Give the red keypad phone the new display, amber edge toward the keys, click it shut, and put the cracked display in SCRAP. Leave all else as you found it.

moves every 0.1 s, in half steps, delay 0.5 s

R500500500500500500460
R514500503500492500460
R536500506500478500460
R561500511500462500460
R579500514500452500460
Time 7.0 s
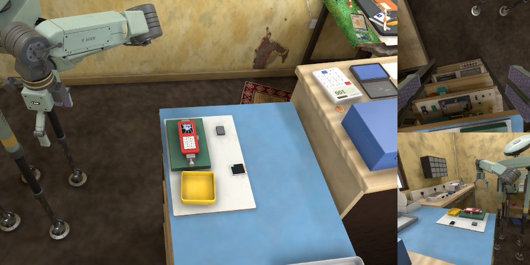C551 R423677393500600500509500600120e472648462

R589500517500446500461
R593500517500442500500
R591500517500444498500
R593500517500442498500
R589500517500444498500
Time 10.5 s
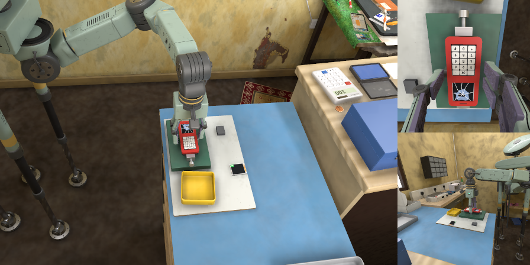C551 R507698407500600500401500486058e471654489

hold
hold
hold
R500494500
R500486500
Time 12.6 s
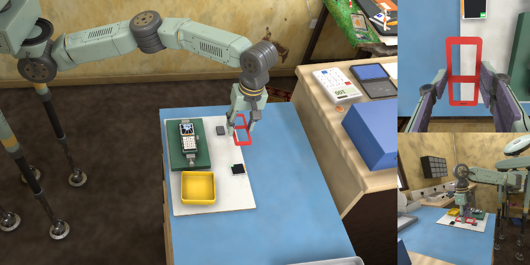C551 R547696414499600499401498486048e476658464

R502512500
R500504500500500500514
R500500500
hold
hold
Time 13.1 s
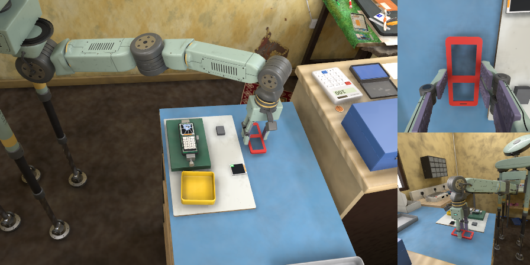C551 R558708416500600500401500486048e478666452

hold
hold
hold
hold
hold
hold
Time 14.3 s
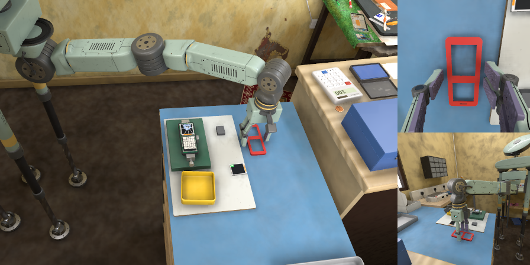C551 R558710416500600500401500486062e478667453

R400470495
R394480494
R390488494
R390492494
R396498494
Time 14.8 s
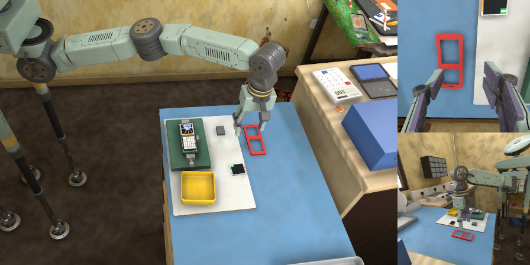C551 R550696415501600500401501486058e477659464

R404502495
R428510496
R460516498
R484516499
hold
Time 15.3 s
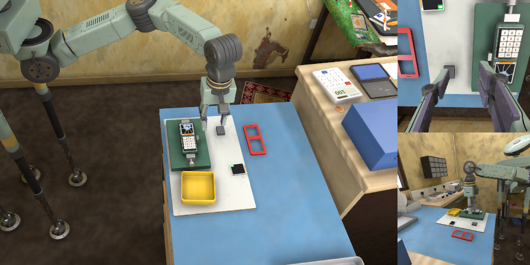C551 R522691414502600500401501486044e471652487

hold
hold
R500512500
R500524500
R500524500
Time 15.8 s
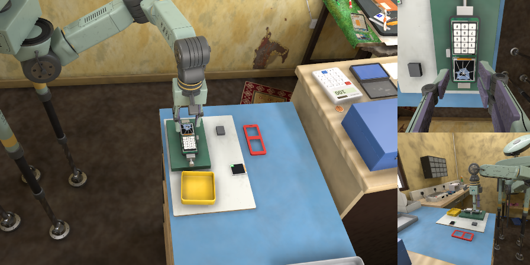C551 R506693414501600500401501486044e468651494

R500516500
hold
R500502500
R500500500500500500487
hold
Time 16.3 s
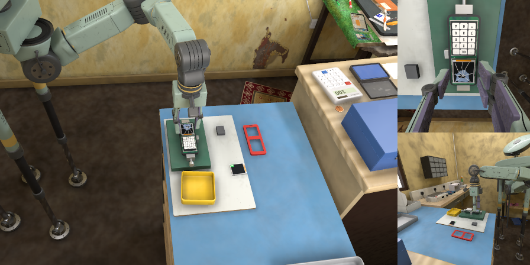C551 R506696414500600500401500486044e469652495

hold
hold
hold
hold
hold
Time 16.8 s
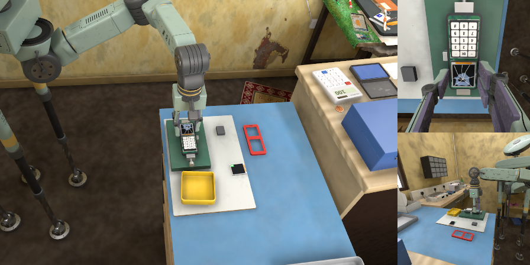C551 R506698414500600500401500486044e469653495

hold
R500494500
R500484498
R503474488
R506472472500502500500
R513480445
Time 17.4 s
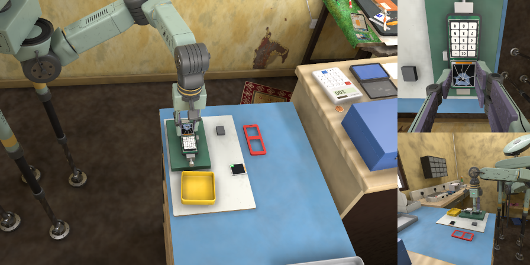C551 R506698414500600500401500486035e469653495

R518492421
R519498409
R521500403500502498500
R521500403
R521504403498502498500
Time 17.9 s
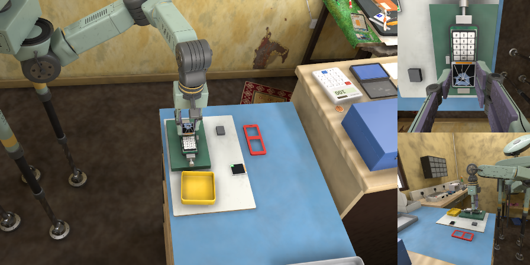C551 R507693409500600500401500487035e470651492

R519510411
R516518425500502498500
R513524451
R507528476
R504520494498500500500
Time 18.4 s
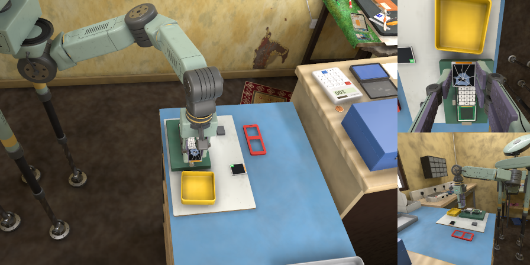C551 R512692384499600501401499488035e474651466

hold
hold
hold
R500518498
R498534496
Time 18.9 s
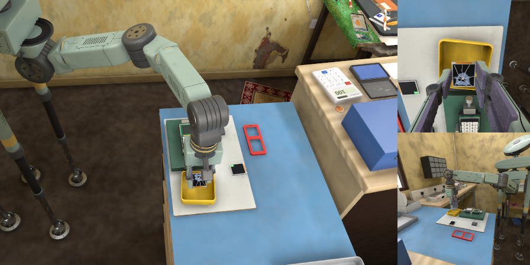C551 R515698370500600501401500489035e474655448

R498540498
R500532500
R500522500
R500514498
hold
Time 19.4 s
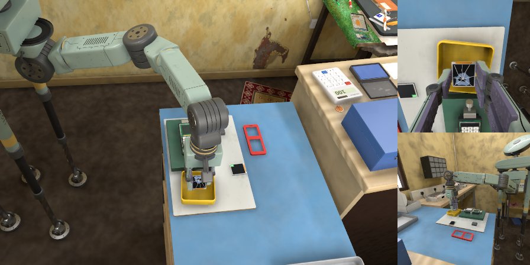C551 R515700370500600500401500489035e474656449

R500502500500500500510
R500500500500500500509
hold
hold
hold
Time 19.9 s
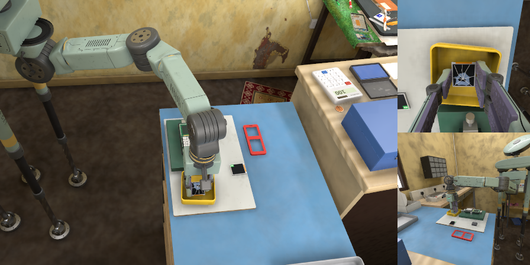C551 R515707370500600500401500489035e476660450

hold
R500480500
R500460502500498500500
R506450504500488500500
R515456511500472500500
R531470520500450500500
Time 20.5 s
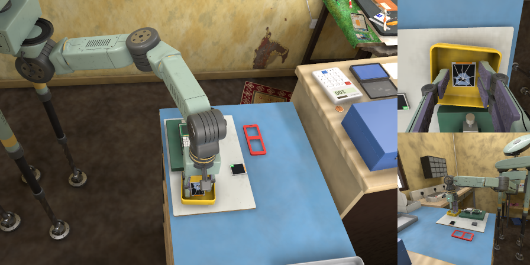C551 R515707370500600500401500489044e476660450

R543484528500432500500
R548492531500422500500
R550498533500418500500
R550502531500418500500
R548502533500418498500
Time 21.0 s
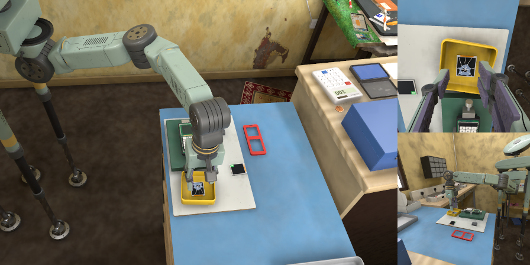C551 R516698371500600500402500479044e474656448

R548500533502418498500
R550500533502420500500
R549506529500422500500
R543512526500430498500
R527518518500454498500
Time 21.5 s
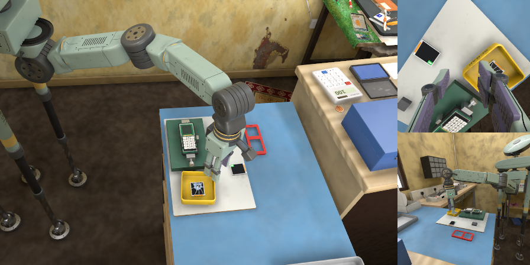C551 R529696378499600499439499421044e473655447

R514526509500478500500
R506520502500492500500
hold
hold
hold
